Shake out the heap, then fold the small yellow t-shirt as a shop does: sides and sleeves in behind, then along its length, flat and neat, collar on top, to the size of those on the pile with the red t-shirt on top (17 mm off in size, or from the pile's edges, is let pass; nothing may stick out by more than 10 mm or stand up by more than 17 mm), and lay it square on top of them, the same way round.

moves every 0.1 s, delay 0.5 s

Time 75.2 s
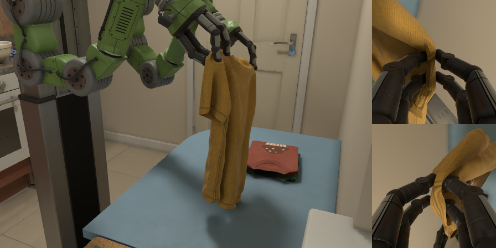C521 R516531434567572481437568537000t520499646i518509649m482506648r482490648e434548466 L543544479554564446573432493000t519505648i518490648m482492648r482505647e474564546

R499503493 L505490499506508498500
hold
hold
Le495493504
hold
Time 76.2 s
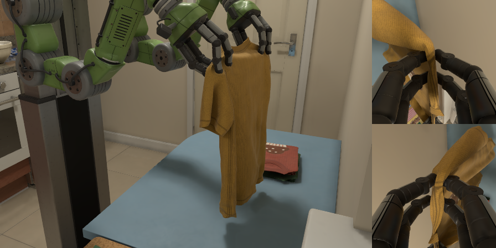C521 R516534427566573482438567541000t520499645i518509649m482506648r482490648e434550463 L549535478543573447563434459000t519505648i518490648m482492648r482504647e484549541

R498499501
hold
hold
L500499501
hold
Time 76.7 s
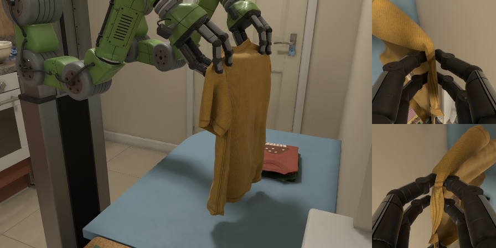C521 R516534427566573482438567541000t520499645i518509649m482506648r482490648e434550463 L549535477543573447563433459000t519505648i518490648m482492648r482504647e484549541

hold
hold
hold
hold
hold
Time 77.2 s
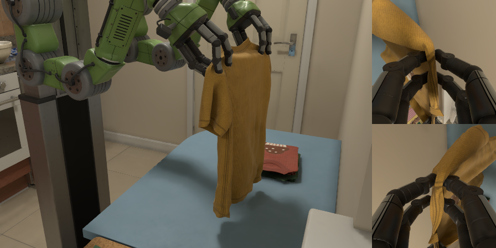C521 R516534427566573482438567541000t520499645i518509649m482506648r482490648e434550463 L549535478543573447563433459000t519505648i518490648m482492648r482504647e484549541

hold
hold
hold
hold
hold
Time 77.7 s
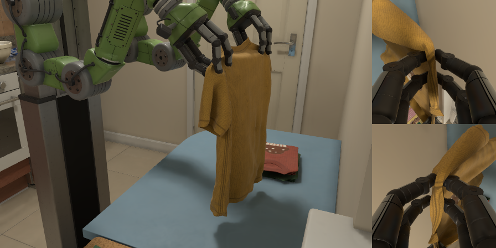C521 R516534427566573482438567541000t520499645i518509649m482506648r482490648e434550463 L549535478543573447563433459000t519505648i518490648m482492648r482504647e484549541

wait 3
R502499497 L502500497
R505500493499501500500 L506500494501499499500
R507501490 L508500492
R508501490499501500500 L509501491
R511502490499501500500 L511502490500499499500
R515502489498502500500 L515503490501498498500
